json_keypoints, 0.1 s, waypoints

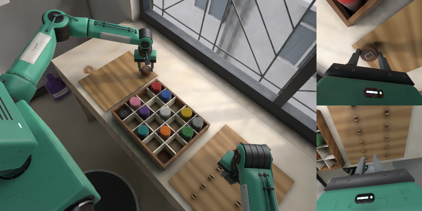R 503 -381 188, 0 0 -100, 1 -100 0, 25. L 694 272 57, 0 0 -100, -71 71 0, 54. Base. Camera 191 -337 935, 38 38 -85, 73 -68 2
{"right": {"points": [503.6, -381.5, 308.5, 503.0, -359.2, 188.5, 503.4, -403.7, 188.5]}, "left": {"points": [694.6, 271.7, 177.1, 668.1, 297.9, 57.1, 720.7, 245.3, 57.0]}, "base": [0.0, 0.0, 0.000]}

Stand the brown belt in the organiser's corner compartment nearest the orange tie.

{"right": {"points": [502.4, -382.1, 308.7, 502.7, -359.6, 188.7, 502.7, -404.1, 188.6]}, "left": {"points": [695.1, 271.1, 198.5, 671.6, 293.5, 78.5, 717.8, 248.5, 78.4]}, "base": [0.0, 0.1, 0.000]}
